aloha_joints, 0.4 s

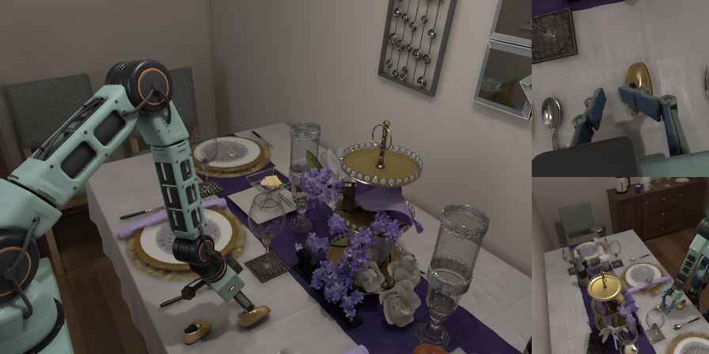R joints -28 58 -14 125 -10 -29 26, 495 98 37, 46 6 -89, 12 -99 0, 56. Torso joints 450. Camera 134 -617 875, 44 75 -50, 86 -51 0
[-0.484, 1.008, -0.249, 2.177, -0.176, -0.506, 0.456, 0.40, 0.450]

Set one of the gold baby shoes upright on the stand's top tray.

[-0.454, 0.928, -0.249, 2.226, -0.215, -0.477, 0.449, 0.46, 0.450]
